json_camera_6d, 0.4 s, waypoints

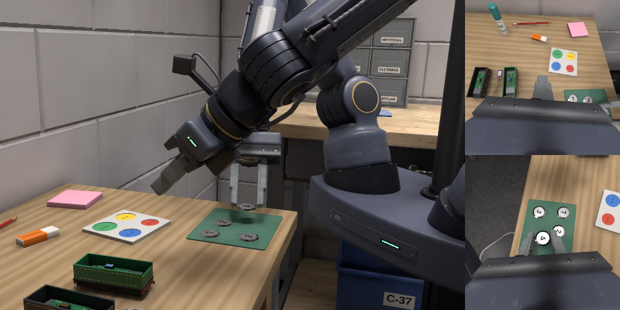R 25 76 812, -6 92 -38, -100 -4 5, 33. L -96 40 646, -66 63 42, 37 -21 90, 0. Camera 306, 3 -97 -23
{"right": {"position": [0.025, 0.076, 0.812], "rotation": [-0.030, -0.386, -0.922, -0.998, -0.042, 0.050], "gripper": 0.033}, "left": {"position": [-0.096, 0.040, 0.646], "rotation": [-0.653, -0.751, 0.099, 0.375, -0.206, 0.904], "gripper": 0.000}}

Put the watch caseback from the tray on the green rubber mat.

{"right": {"position": [0.043, 0.089, 0.816], "rotation": [0.015, -0.376, -0.926, -1.000, -0.026, -0.006], "gripper": 0.029}, "left": {"position": [-0.096, 0.040, 0.646], "rotation": [-0.653, -0.751, 0.099, 0.375, -0.206, 0.904], "gripper": 0.000}}
